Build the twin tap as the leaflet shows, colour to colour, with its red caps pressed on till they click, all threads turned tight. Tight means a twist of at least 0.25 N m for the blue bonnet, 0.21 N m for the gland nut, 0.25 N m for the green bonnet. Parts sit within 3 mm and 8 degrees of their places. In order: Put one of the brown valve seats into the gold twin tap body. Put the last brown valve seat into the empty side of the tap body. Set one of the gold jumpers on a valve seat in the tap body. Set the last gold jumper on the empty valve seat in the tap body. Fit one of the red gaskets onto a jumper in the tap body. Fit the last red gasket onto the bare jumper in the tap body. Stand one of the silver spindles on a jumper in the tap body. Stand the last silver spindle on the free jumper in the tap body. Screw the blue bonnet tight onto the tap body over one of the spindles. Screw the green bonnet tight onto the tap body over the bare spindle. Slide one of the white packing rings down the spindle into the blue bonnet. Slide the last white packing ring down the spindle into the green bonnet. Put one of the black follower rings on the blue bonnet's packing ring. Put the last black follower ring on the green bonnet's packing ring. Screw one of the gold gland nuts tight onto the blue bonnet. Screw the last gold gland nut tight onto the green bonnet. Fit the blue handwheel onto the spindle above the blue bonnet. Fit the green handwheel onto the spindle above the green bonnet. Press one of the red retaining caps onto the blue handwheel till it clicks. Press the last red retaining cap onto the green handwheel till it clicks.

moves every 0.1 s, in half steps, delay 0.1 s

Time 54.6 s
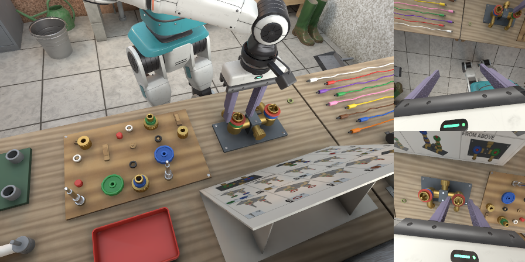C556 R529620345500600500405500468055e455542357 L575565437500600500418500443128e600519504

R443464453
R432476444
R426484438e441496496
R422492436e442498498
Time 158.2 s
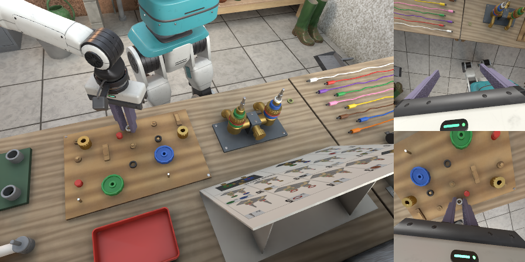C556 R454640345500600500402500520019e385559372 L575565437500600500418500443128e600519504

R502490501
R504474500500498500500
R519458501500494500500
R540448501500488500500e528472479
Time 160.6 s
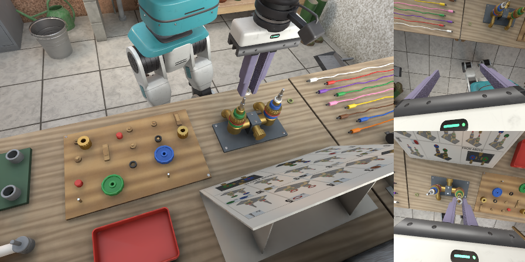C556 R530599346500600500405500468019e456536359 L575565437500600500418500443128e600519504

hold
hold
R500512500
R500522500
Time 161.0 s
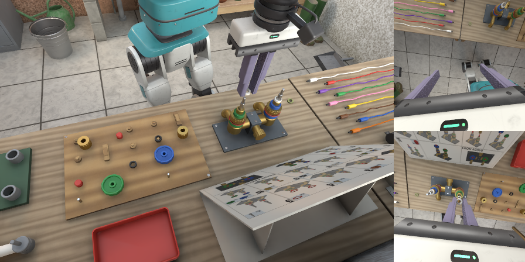C556 R530599346500600500405500468019e456536359 L575565437500600500418500443128e600519504

R501528498
R501526498e501504498
R500526500
R500524500
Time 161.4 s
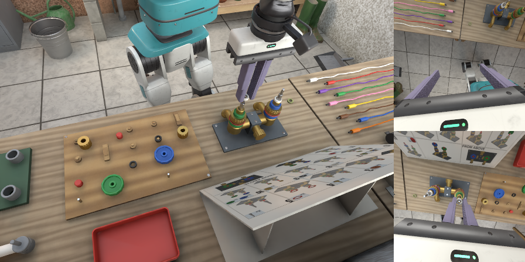C556 R530604346500600500405500468019e456538358 L575565437500600500418500443128e600519504

R498522499
R500518500
R500520500
R500524500
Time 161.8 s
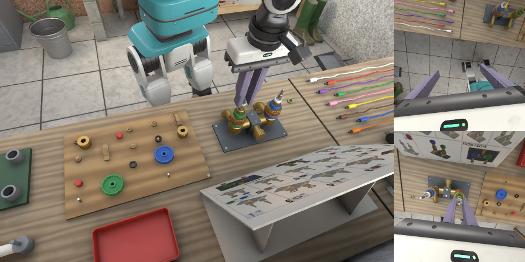C556 R530609346500600500405500468019e455540357 L575565437500600500418500443128e600519504

R500522500
R500518500
R500512500
hold
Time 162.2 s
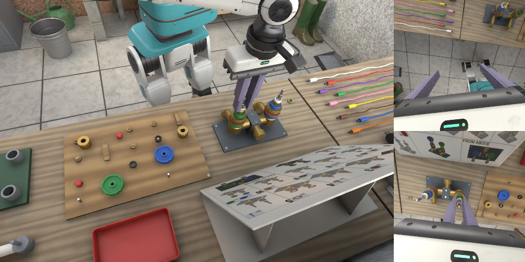C556 R530613346500600500405500468019e455542357 L575565437500600500418500443128e600519504

hold
R500500500500500500513
hold
hold
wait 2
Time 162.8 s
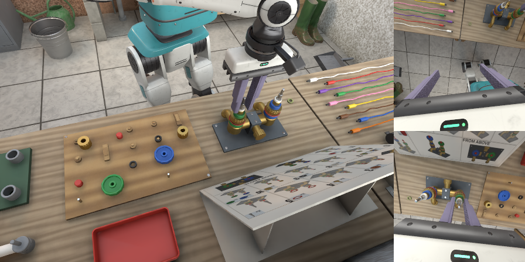C556 R530614346500600500405500468032e455542357 L575565437500600500418500443128e600519504

hold
R500498500
R500482500
R500462500
R498446499
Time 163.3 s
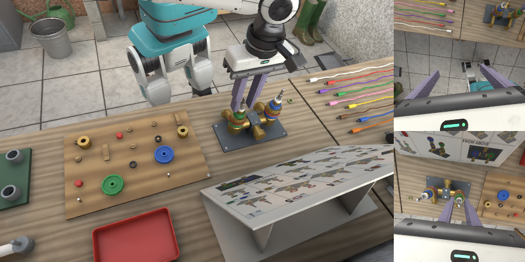C556 R530611346500600500405500468032e455542357 L575565437500600500418500443128e600519504

R494442498
R481454492
R463472485
R439494475
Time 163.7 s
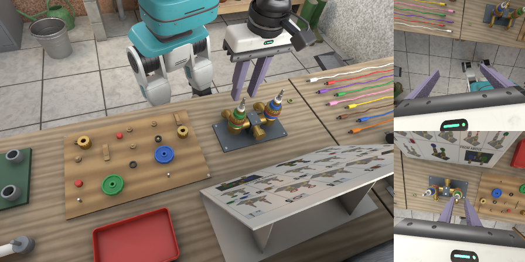C556 R527601345500600500405500468032e454537358 L575565437500600500418500443128e600519504

R421510466e427500490
R410524461
R406530462
R406536462
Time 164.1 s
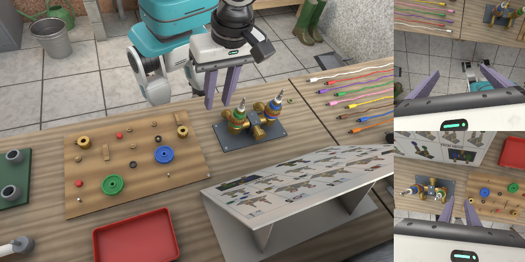C556 R509603338500600500405500468032e439538356 L575565437500600500418500443128e600519504

R408540460
R408544460
R408544460
R407544462
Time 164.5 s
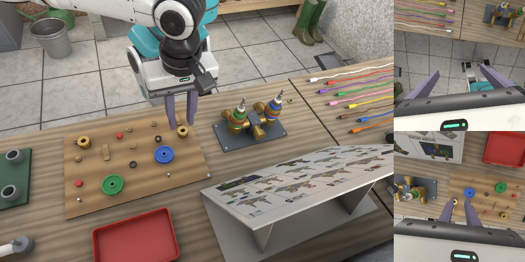C556 R489612329500600500405500468032e421544356 L575565437500600500418500443128e600519504

R409546463e438522516
R414550463e443520518
R419554465
R431562472
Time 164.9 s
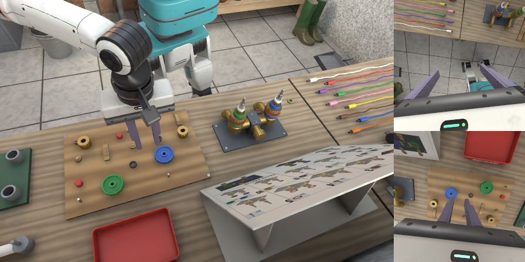C556 R470623321500600500405500468032e406550359 L574565437500600500418500443128e600519504

R450564480
R473552487
R488536493
R496518498
